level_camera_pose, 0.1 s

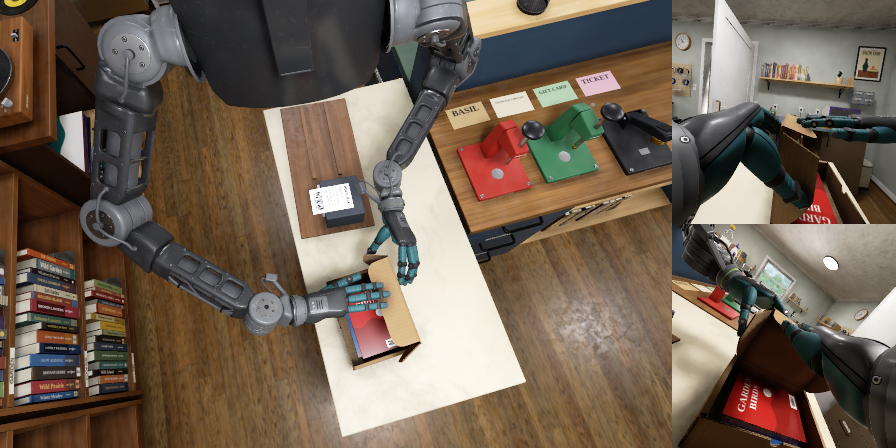R 12 926 139, 47 88 7, 87 -48 15, 31, tips 55 104 75, 27 145 95, 4 155 100, -18 144 98. L 100 901 214, -33 55 -77, -61 50 62, 96, tips 15 12 123, 20 -106 124, 4 -106 125, -13 -107 122. Camera 1065, -2 94 34, 100 2 0
R503732285547588507587452515031t500500500i500500500m500500500r500500500 L525725303467555423439550562096t500500500i500500500m500500500r500500500

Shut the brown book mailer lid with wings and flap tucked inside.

R503736285537593506591462516026i500495506m500495506r500495505 Lt501499500i501500500
